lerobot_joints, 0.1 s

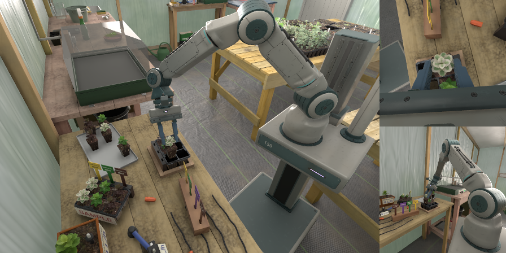R joints 35 41 -15 91 43 70 44, 508 -287 136, 22 49 -84, 91 -41 0, 37. Torso joints 533. Camera 861 200 682, -53 -57 -63, -74 67 1
{"j1.pos": 34.7, "j2.pos": 41.4, "j3.pos": -14.8, "j4.pos": 91.0, "j5.pos": 42.7, "j6.pos": 70.0, "j7.pos": 44.2, "grip.pos": 33, "t1.pos": 532.7}

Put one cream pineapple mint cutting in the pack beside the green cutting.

{"j1.pos": 34.8, "j2.pos": 42.3, "j3.pos": -14.6, "j4.pos": 91.2, "j5.pos": 43.1, "j6.pos": 69.1, "j7.pos": 43.6, "grip.pos": 32, "t1.pos": 532.6}
